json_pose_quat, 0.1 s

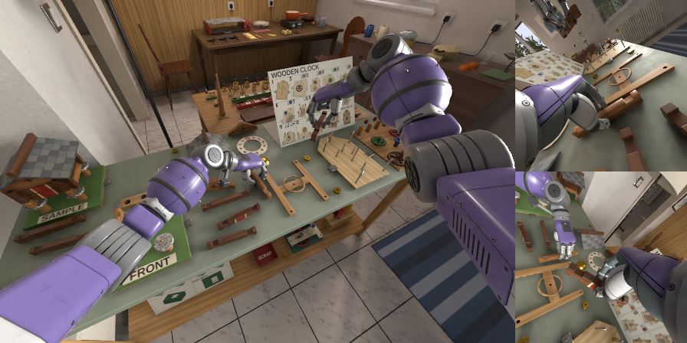R 656 -194 212, 0 0 -100, 44 90 0, 11, tips 15 35 124, 24 60 125, 6 61 125, -11 43 56. L 590 2 25, 12 -21 -97, -48 84 -24, 22, tips 15 -28 125, 24 -65 126, 6 -65 125, -10 -40 66. Base. Head 0 48. Camera 149 0 552, 67 0 -74, 0 -100 0
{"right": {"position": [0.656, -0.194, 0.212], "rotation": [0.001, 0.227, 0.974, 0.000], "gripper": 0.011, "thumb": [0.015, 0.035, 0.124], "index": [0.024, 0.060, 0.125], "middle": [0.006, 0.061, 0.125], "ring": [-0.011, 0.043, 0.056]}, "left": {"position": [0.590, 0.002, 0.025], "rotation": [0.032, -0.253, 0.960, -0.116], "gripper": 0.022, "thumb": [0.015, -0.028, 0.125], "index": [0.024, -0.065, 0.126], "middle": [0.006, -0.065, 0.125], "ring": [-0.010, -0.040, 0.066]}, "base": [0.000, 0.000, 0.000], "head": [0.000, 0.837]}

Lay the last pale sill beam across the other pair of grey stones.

{"right": {"gripper": 0.000, "thumb": [0.018, 0.054, 0.117], "index": [0.022, 0.049, 0.122], "middle": [0.006, 0.052, 0.121], "ring": [-0.010, 0.042, 0.056]}, "left": {"position": [0.590, 0.002, 0.019], "rotation": [0.033, -0.253, 0.960, -0.117], "gripper": 0.012, "thumb": [0.015, -0.033, 0.125], "index": [0.024, -0.058, 0.125], "middle": [0.006, -0.060, 0.125]}}
